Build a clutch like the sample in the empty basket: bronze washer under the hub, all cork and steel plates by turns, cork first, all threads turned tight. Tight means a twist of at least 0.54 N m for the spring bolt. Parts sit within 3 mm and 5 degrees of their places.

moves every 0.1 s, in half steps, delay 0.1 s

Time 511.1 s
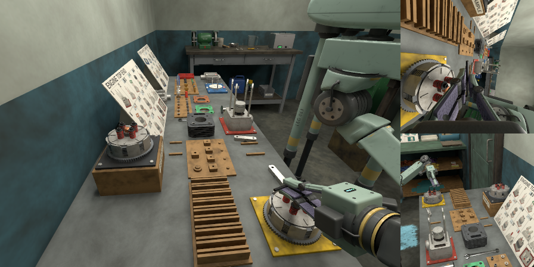C531 R548576323473540588489408538005e636591308

hold
R500490500502496499500
R499478498502492499500
R496482493500482500500
R492494488500474500500
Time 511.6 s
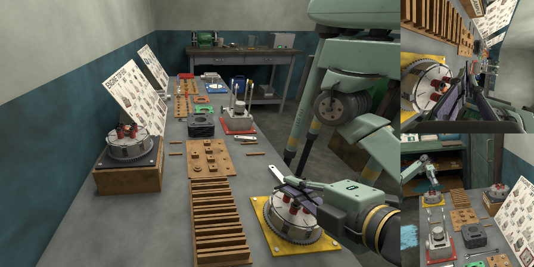C531 R548573323471539587487408537004e637590308

R491500487501470502500
R492500488500470500500
R495500488500470500500
R495500488500470500500e535508523
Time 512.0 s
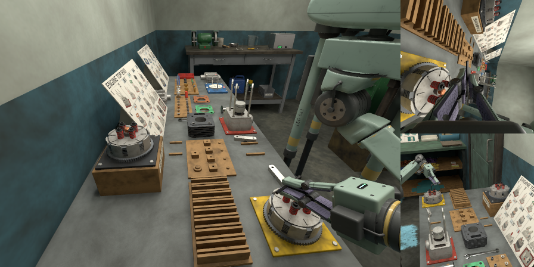C531 R546573320453539579480408534004e643592312

R494498490500472500500e535506523
R495500491500474500500
R496506493500480500500
R499510496501486502500
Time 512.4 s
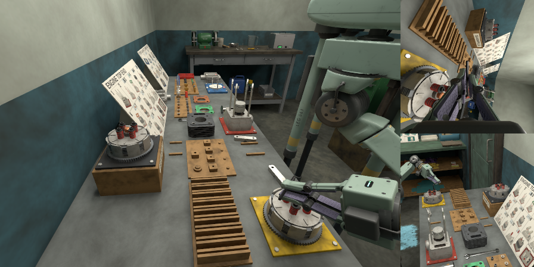C531 R545573318438540568473408529004e650594317

R500508497
R500502500500498500500
hold
hold
